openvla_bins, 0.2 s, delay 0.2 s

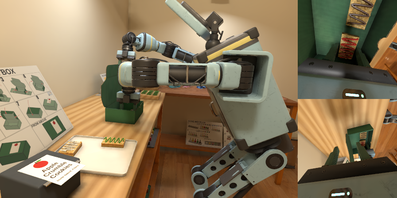R -152 -172 1183, -13 98 -11, 98 12 -15, 54. L -107 85 992, -5 98 21, 99 8 -14, 54. Base. Camera 326, 5 -98 -22

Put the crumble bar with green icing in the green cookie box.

128 128 128 128 128 128 126 129 115 125 128 128 128 126 128 128 128
